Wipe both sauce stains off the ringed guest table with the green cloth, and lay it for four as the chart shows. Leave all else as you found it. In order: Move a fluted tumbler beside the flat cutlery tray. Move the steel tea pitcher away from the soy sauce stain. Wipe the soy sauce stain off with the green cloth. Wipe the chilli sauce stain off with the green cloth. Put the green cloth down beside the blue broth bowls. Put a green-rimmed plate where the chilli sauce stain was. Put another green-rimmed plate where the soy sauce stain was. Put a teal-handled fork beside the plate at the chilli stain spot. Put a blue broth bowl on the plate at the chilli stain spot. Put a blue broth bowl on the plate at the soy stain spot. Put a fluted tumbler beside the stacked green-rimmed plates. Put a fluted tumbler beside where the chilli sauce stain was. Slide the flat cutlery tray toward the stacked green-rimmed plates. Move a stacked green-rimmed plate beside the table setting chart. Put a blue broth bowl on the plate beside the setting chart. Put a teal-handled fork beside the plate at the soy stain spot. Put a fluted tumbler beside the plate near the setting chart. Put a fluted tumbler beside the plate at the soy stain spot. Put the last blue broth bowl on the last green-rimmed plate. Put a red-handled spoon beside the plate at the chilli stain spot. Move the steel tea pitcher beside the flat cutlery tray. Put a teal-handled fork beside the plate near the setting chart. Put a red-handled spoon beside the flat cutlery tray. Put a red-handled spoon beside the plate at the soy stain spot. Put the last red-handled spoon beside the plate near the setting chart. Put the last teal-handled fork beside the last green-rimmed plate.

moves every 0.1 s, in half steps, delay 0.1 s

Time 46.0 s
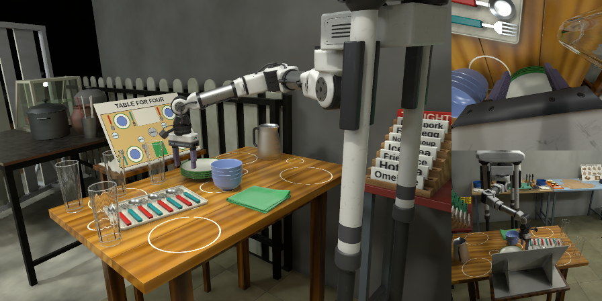C515 R456599572500600500416500554070e545519569

R500550500
R502550502
R503544504
R510530517
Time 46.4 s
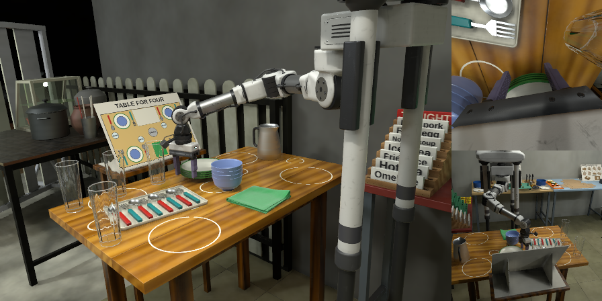C515 R456608572500600500416500554070e543524568

R523512533
R529502546
R531500550
R531500548
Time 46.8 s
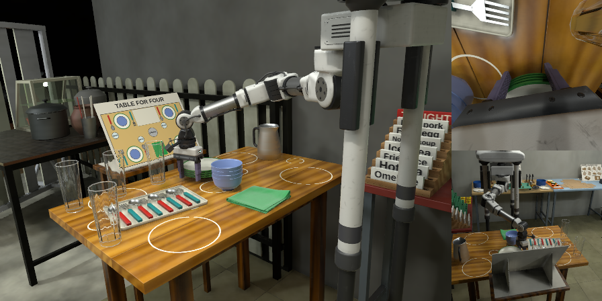C515 R460612578500600500416500554070e546526569

R533500548
R531500548
R531500548
R531500546
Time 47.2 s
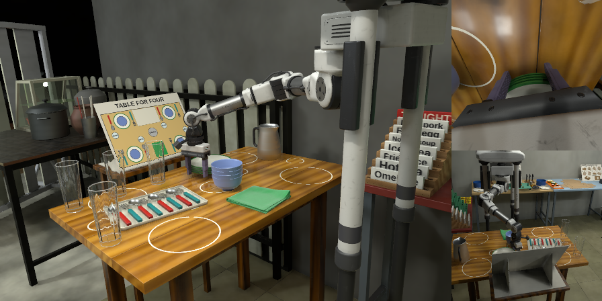C515 R466612588500600500416500554070e551527571

R531500548
R531500548
R531500548
R531500548
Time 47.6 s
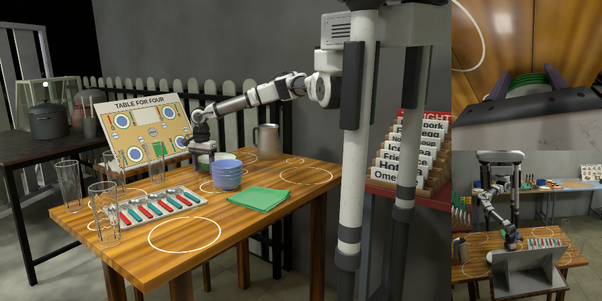C515 R472612597500600500416500554070e555527571

R531500548
R531500548
R531500548
R531500546
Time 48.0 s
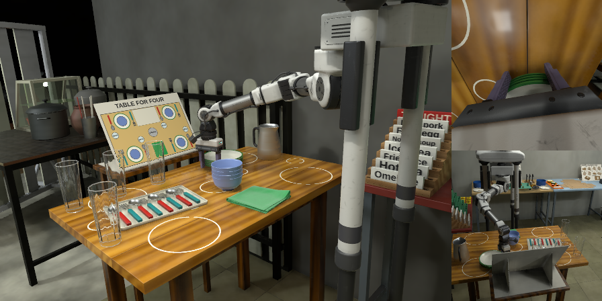C515 R479612607500600500416500554070e558528572

R531500548
R531500548
R531500548
R531500546
